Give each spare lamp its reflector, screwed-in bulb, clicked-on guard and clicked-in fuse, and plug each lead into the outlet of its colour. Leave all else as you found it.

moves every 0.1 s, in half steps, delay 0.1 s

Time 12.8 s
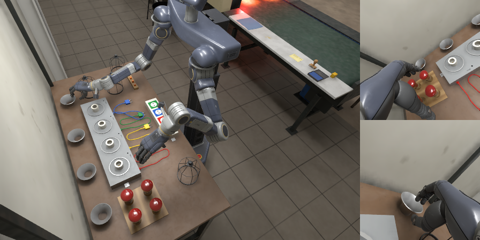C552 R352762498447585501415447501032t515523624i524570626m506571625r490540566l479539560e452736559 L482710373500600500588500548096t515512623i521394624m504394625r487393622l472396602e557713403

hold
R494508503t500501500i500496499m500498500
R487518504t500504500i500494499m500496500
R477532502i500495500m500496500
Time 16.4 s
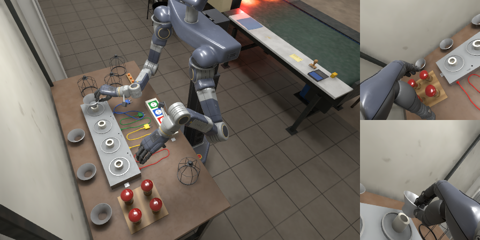C552 R394747477432573501427432501000t515537623i524551625m506552625r490542556l478542551e464741553 L482710372500600500588500548096t515512623i521394624m504394625r487393622l472396602e557713403

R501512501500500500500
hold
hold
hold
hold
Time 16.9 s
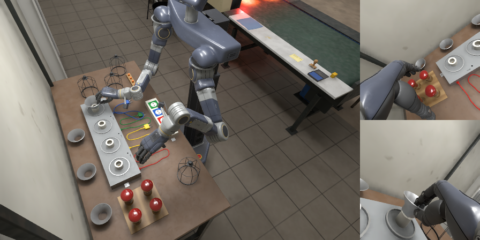C552 R395749477432573501427432501000t515537623i524551625m506552625r490542556l478542551e465742553 L482710373500600500588500548096t515512623i521394624m504394625r487393622l472396602e557713403

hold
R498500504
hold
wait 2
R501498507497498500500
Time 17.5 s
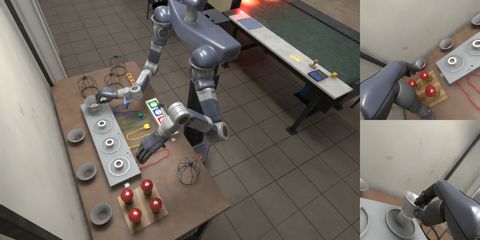C552 R394749477432573501427432501000t515537623i524551625m506552625r490542556l478542551e465742553 L482710373500600500588500548096t515512623i521394624m504394625r487393622l472396602e557713403

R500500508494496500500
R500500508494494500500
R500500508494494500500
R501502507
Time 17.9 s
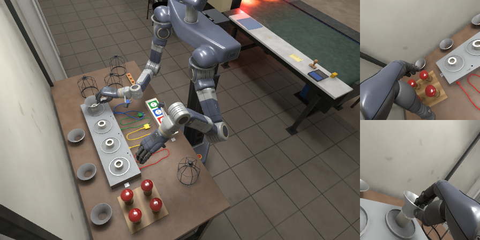C552 R394749478432573497427432501000t515537623i524551625m506552625r490542556l478542551e469743555 L482710373500600500588500548096t515512623i521394624m504394625r487393622l472396602e557713403

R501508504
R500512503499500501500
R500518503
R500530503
